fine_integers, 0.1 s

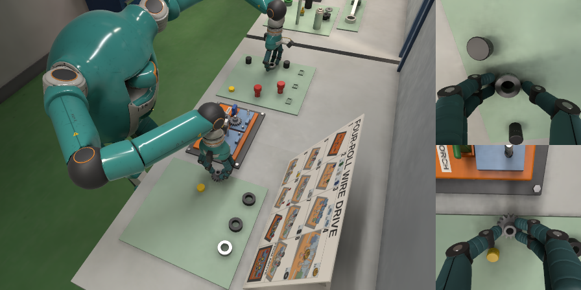R 505 -184 28, 1 1 -100, 100 7 1, 19, tips 0 -18 145, 12 17 147, -12 18 147. L 487 419 17, -1 0 -100, -20 -98 0, 41, tips 0 29 145, 12 -28 146, -12 -28 146. Base. Camera 768 -661 786, -31 57 -76, 91 41 -6
50467,-18418,2811,-21387,-22999,-151,1856,0,-1821,14518,1151,1730,14683,-1152,1759,14664,48738,41877,1657,-31234,3118,105,4070,0,2947,14521,1151,-2834,14626,-1151,-2831,14647,0,0,0

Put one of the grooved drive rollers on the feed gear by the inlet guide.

50467,-18427,2711,-21429,-23044,-53,924,0,-1421,14518,1151,1130,14683,-1151,1259,14664,48744,41877,1628,-31239,3120,109,4068,0,2959,14518,1152,-2849,14627,-1152,-2828,14584,3,-18,0
